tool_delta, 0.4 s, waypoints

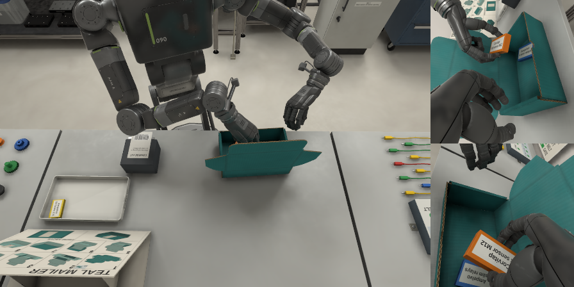R 88 766 465, -1 100 0, 89 1 -46, 39, tips 15 19 124, 24 73 125, 6 73 125, -10 43 56, -22 41 51. L 277 752 530, 9 87 -48, 91 12 40, 30, tips 15 -24 124, 21 -69 125, 4 -69 126, -12 -69 122, -28 -71 109. Base. Camera 1740, -1 86 51, 100 2 0

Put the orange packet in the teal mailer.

R547594505499500502485t501520496i499490498m500490497r500500500l500500500 L500499500500500500499t500500500i500501500r500500500l500500500 B500500500
